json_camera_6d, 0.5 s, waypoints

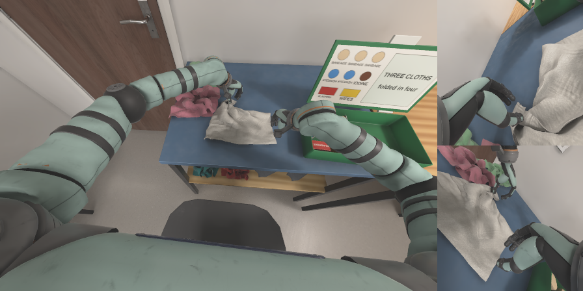R 213 -65 547, 1 46 89, -9 -88 46, 26, tips 13 20 105, 18 58 106, 3 59 105. L 69 -211 662, 1 47 88, -79 55 -28, 27, tips 13 -20 105, 18 -59 105, 3 -59 105. Base. Head 6 54. Camera 1341, -1 -47 -88
{"right": {"position": [0.213, -0.065, 0.547], "rotation": [-0.996, 0.085, -0.031, -0.090, -0.882, 0.463], "gripper": 0.026, "thumb": [0.013, 0.020, 0.105], "index": [0.018, 0.058, 0.106], "middle": [0.003, 0.059, 0.105]}, "left": {"position": [0.069, -0.211, 0.662], "rotation": [0.617, 0.693, -0.374, -0.787, 0.549, -0.281], "gripper": 0.027, "thumb": [0.013, -0.020, 0.105], "index": [0.018, -0.059, 0.105], "middle": [0.003, -0.059, 0.105]}, "base": [0.000, 0.000, 0.000], "head": [0.101, 0.949]}

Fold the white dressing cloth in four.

{"right": {"position": [0.213, -0.065, 0.547], "rotation": [-0.996, 0.085, -0.031, -0.090, -0.882, 0.463], "gripper": 0.026, "thumb": [0.013, 0.020, 0.105], "index": [0.018, 0.058, 0.107], "middle": [0.003, 0.059, 0.105]}, "left": {"position": [0.069, -0.215, 0.654], "rotation": [0.617, 0.693, -0.374, -0.787, 0.549, -0.281], "gripper": 0.027, "thumb": [0.013, -0.020, 0.104], "index": [0.017, -0.058, 0.105], "middle": [0.003, -0.059, 0.105]}, "base": [0.000, 0.001, 0.001], "head": [0.101, 0.949]}
